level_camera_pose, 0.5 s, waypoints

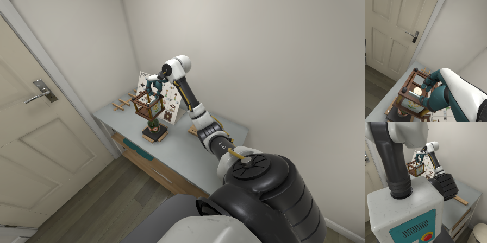R -146 401 564, -24 97 -5, -83 -18 53, 16, tips 15 31 125, 24 63 125, 6 63 125, -10 40 66, -21 39 59. Base. Head -41 46. Camera 1476, 1 73 68, 100 -1 0
R464600391476597495417482553016t500500500i500500500m500500500r500500500l500500500 B500500500 E500500

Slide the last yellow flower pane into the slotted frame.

R472598393474597498429482568018t500499501i500501500m500501501
